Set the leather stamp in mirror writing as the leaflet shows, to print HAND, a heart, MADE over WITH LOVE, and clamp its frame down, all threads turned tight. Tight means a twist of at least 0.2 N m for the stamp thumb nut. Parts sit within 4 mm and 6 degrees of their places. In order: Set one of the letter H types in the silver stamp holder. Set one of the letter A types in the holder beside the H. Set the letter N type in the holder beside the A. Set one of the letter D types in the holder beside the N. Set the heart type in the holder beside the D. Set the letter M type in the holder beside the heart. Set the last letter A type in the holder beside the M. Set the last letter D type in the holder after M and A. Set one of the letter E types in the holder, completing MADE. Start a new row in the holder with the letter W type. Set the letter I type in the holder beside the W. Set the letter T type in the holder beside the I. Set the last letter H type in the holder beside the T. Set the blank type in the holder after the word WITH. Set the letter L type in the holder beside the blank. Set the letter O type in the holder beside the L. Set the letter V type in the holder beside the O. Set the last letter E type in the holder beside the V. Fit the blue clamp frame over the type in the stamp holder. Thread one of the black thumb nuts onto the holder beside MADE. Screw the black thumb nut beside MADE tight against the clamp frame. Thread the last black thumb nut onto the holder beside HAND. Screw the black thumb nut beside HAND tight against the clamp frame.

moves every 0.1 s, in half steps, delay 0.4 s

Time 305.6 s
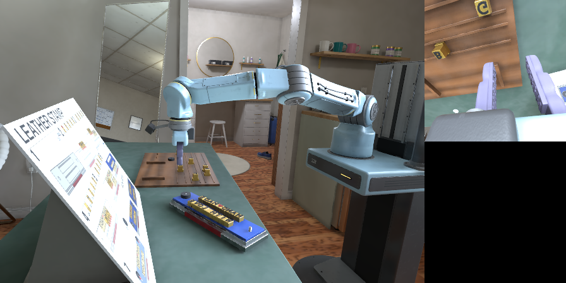C512 R478561448500600500514500401034e559500447

R484500555500422500500
R481500564499408498500
R479500568499402498500
R479500568500400500500
R480500567500400500500
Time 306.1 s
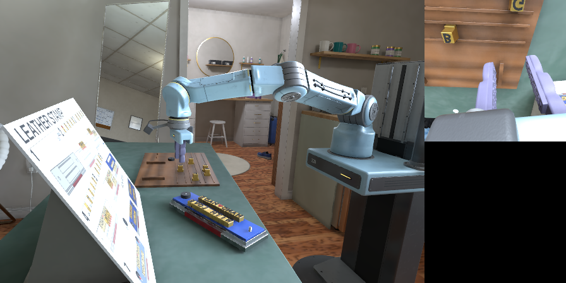C512 R475561457499600500556501417034e556497453

R479500569499400498500e477494559
R477500570499398498500e476500562
R479500568500398500500e474500563
R480500567500400500500e481500562
R480500565499404498500e481510564
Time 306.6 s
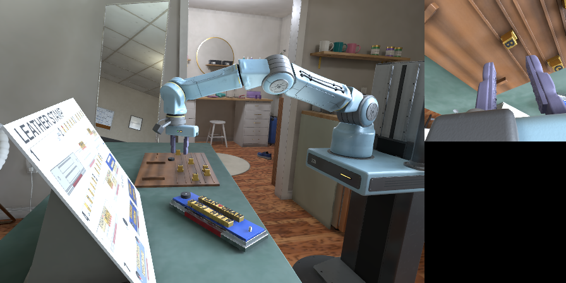C512 R469561476499600500600501495034e549492468

R482500560499412498500
R485504552500426500500
R488520540500442500500
R491544525500462500500
R495550513500480500500
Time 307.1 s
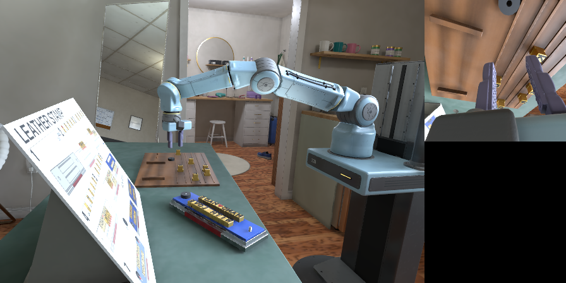C512 R463561494500600499565500576034e543494485

R499538503
R500520500
hold
hold
hold
